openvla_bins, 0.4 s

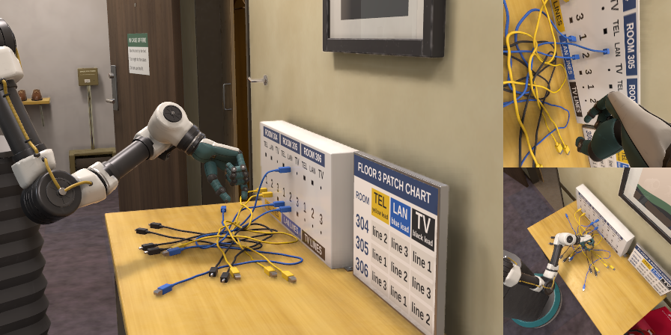R -37 62 1534, 35 87 -35, 84 -12 54, 16, tips 15 25 124, 15 69 125, 6 44 74, -10 40 66, -21 39 60. Base. Camera 496, -2 -98 -19

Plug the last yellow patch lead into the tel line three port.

128 165 74 129 179 137 43 128 128 128 128 128 128 128 128 128 128 128 128 128 128 128 128 128 128
